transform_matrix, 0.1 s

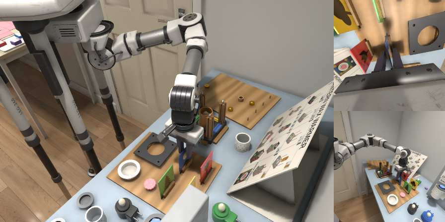R 583 -324 91, 0 0 -100, -89 46 0, 19. Base. Camera 647 -860 754, -15 73 -66, 99 13 -8
matrix: -0.459 -0.888 -0.003 0.583 -0.889 0.459 0.000 -0.324 0.002 0.002 -1.000 0.091; gripper: 0.019
base: 0.000 0.000 0.000

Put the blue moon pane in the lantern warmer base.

matrix: -0.451 -0.892 -0.003 0.583 -0.892 0.451 0.000 -0.325 0.002 0.002 -1.000 0.091; gripper: 0.000
